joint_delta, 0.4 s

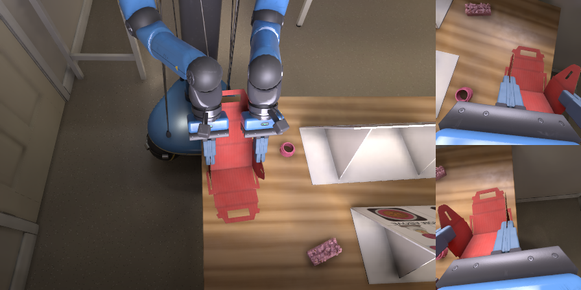R joints -34 12 101 -14 -83 -155, 543 38 96, 53 8 -85, 14 -99 -1, 1. L joints -11 1 115 -10 -85 -164, 536 169 100, 53 7 -85, 13 -99 0, 1. Torso joints 680. Base. Camera 819 20 746, -44 6 -90, 1 100 6

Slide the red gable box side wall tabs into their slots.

R547628354585354470499 L533640359562327465499 B500500500
